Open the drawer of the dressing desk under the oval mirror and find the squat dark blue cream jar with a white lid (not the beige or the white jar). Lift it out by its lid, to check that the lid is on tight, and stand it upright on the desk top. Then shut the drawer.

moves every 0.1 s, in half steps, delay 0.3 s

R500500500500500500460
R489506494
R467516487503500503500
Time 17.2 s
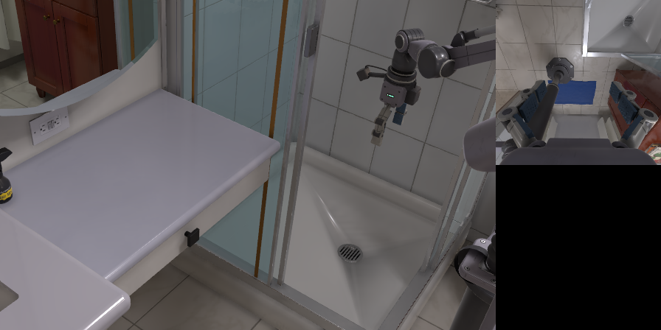C537 R595694545499600500557500582106

R445528479504500504500
R425538471504500507500
R415542466504500507500
R412542466504500507500
R412542466504500507500
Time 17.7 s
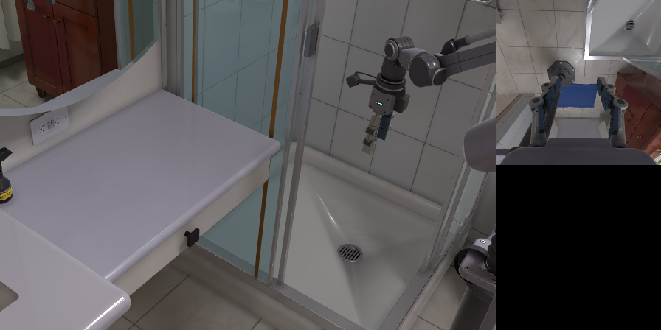C537 R587699542497600502557500582066

R412544464506500508500
R412544464506500508500
R411544465506500508500
R412544466504500507500
R412544466504500507500
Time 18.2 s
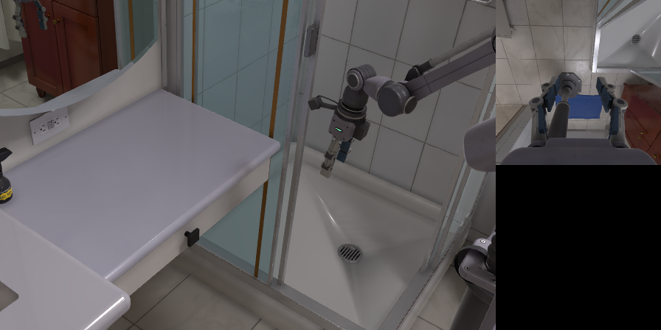C537 R563711532491599507558500582066

R411544465506500508500
R414544465506500508500
R411544465503500508500
R411544465503500508500
R411544465506500508500
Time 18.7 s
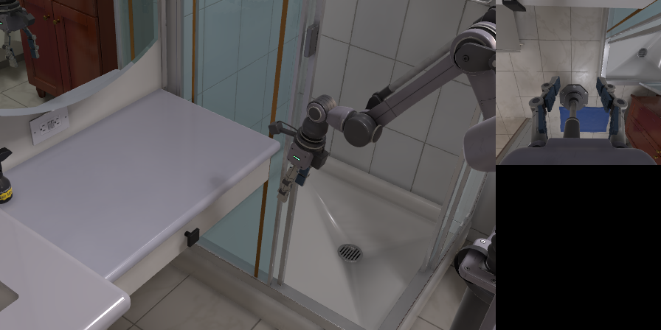C537 R539723523484598512558499582066

R414542465506500508500
R412542464504500507500
R415544466504500507500
R425538471504498507500
R445528479503498506500
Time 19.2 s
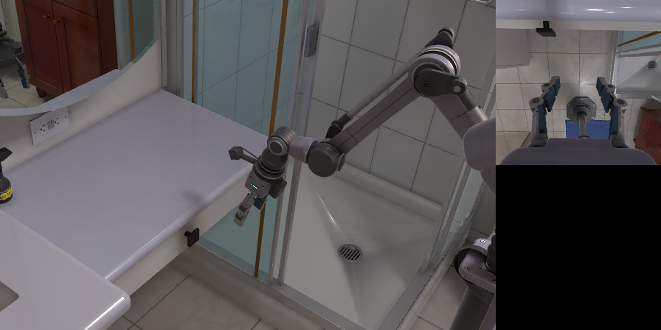C537 R515735514478596516558500581066

R467516487
R486506494501500501500
hold
hold
hold
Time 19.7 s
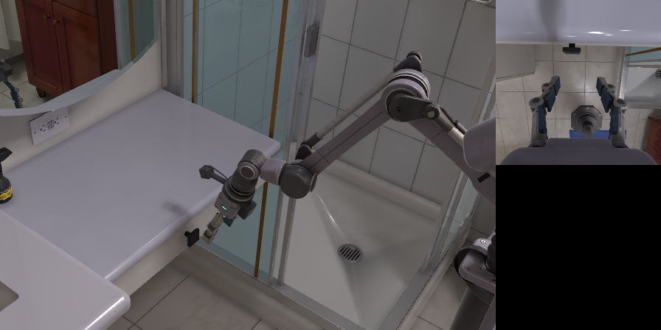C537 R500742508474595519558500582066

hold
R487512507
R469526514
R452540520
R446548523
R453540519
R468528513
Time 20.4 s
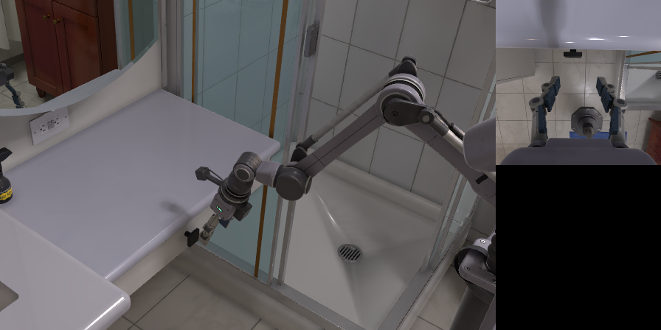C537 R497745509473594519558500582066

R484514507
hold
R500500500
hold
R500500500500500500460
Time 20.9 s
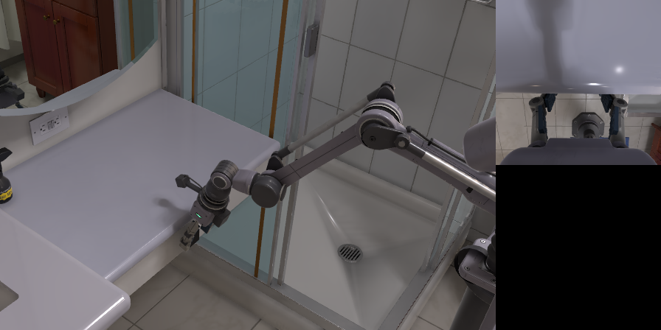C537 R486754513474595519558500582066

R500500500500500500460
R500500500500500500460
R500500500500500500460
R500500500500500500490
R500500500500500500490
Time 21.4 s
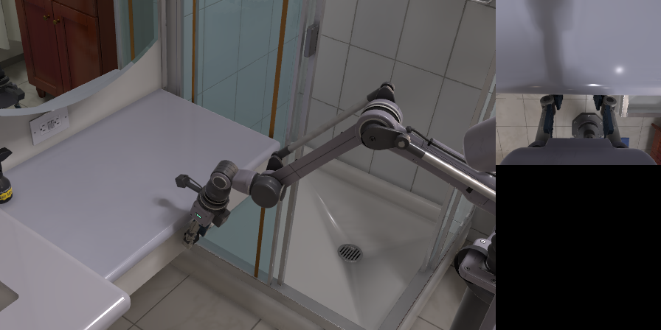C537 R486754513473594519558500582035

R500500500500500500490
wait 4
R514500491499500499500
R531500480496500496500
R556498460493500490500
R573498449490500484500
R583498442489500483500
R585498440489502483500
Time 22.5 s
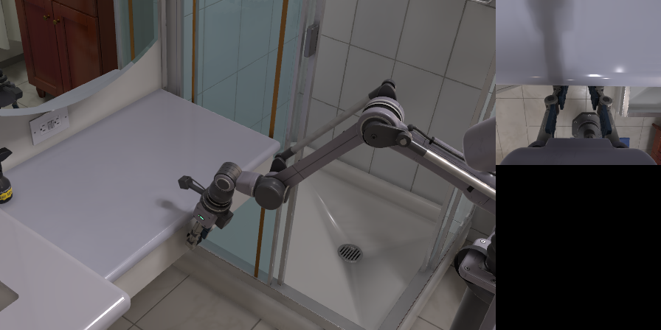C537 R489754511473594519558500582035

R586498439487502482500
R586498439487500482500
R586498439489500480500
R586498439489500480500
R587498437490500482500
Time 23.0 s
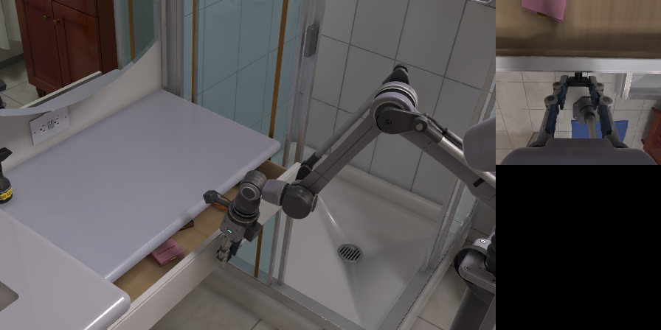C537 R508754498483598511558501582036

R585498440490502482500
R572498447490502484500
R556498460491500486500
R534498474
R520498486
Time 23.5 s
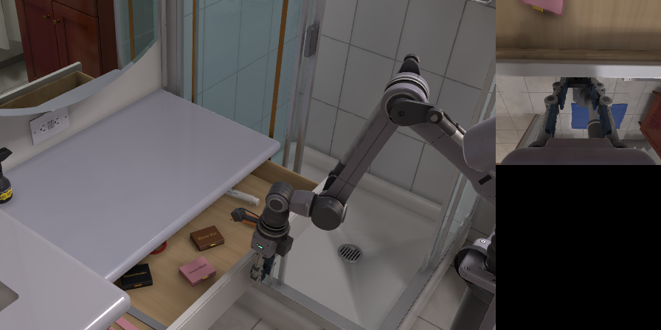C537 R527754484493600504558500582036

hold
hold
R511498491497500494533
hold
hold
hold
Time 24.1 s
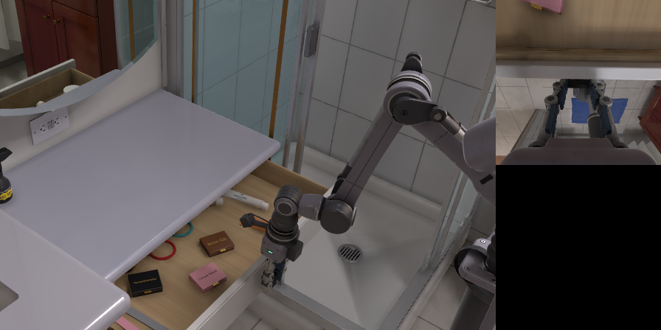C537 R532754481496600503558500582035

hold
hold
R499488501500502500500
R500464500500504500500
R501434501504510501500
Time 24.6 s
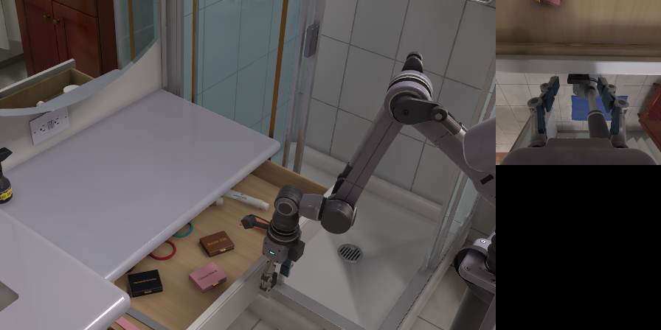C537 R533753480498600501558500582069

R501408504507520504500
R507408527510528507500
R516430561513530507500
R520456590513530507500
R523478605511530508500
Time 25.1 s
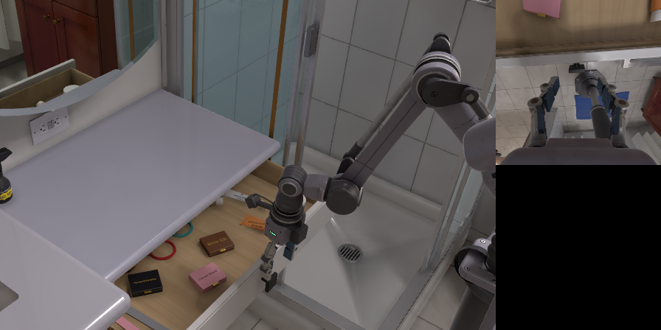C537 R533738481497600505566499575069

R525494609511530508500
R527504609511528506500
R526510610511528506500
R525514609511528506500
R525520606511526506500
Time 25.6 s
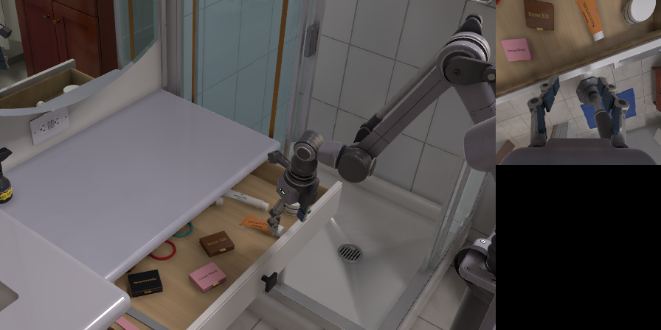C537 R539730506493598517584497553069

R525524606510524507500
R526526605510522507500
R525528603510522504500
R522528592508520503500
R516522569507518504500
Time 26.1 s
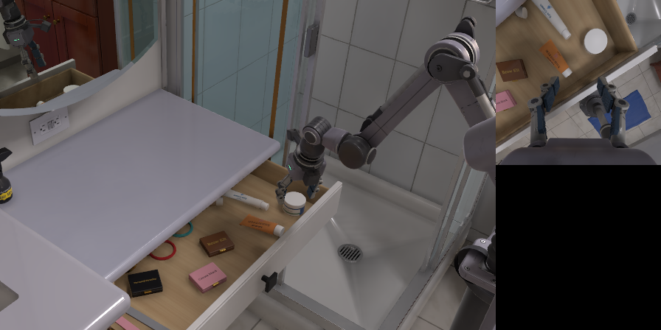C537 R546734535493596527595498531069

R512514542506512503500
R504506518
hold
hold
hold
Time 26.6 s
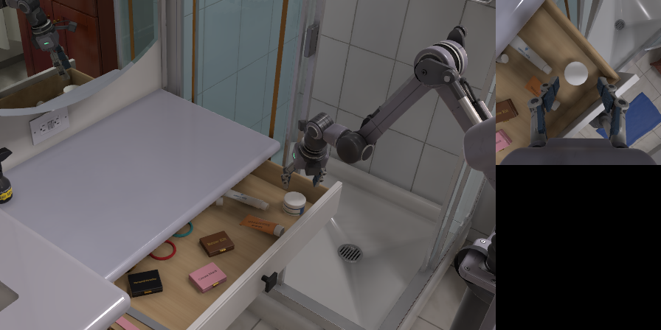C537 R551740554494594534599500516069

hold
R499518501
R497536503
R494554506
R493562504
R494552503
R496536501
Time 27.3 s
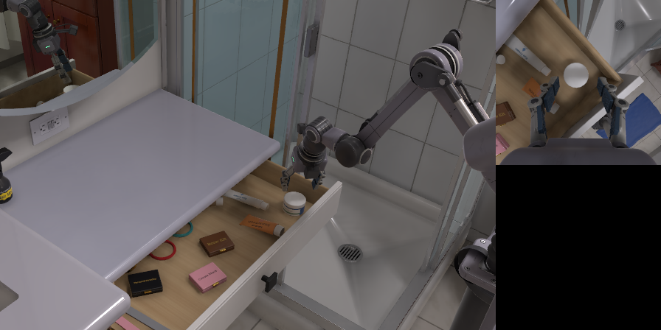C537 R550744555494594534599500517069

R499518501
hold
R500500500
hold
R500500500500500500460
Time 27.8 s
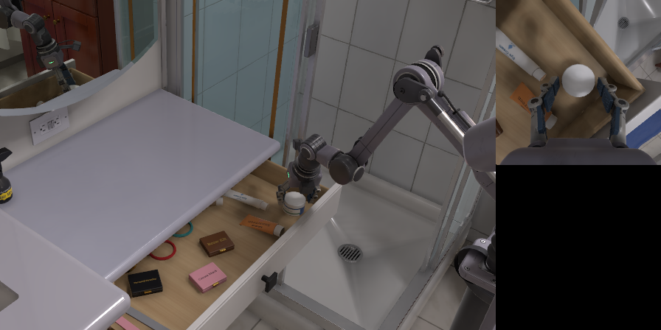C537 R549755556494594534599500517069

R500500500500500500460
R500500500500500500460
R500500500500500500490
R500500500500500500490
R500500500500500500490
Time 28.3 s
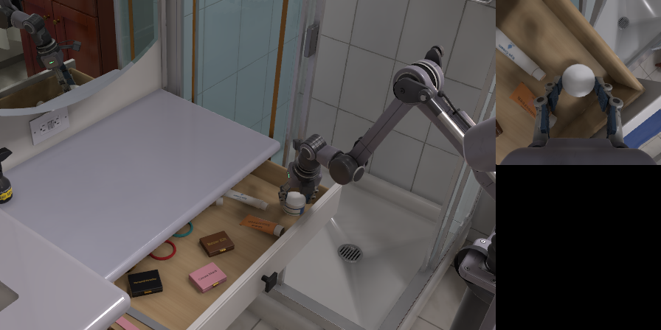C537 R549755555495594534599500517057

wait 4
R500478500
R500452500
R500422500500496500500
R499400501500490500500
R496390501500488500500
R487392504500486500500
R462404510501484501500
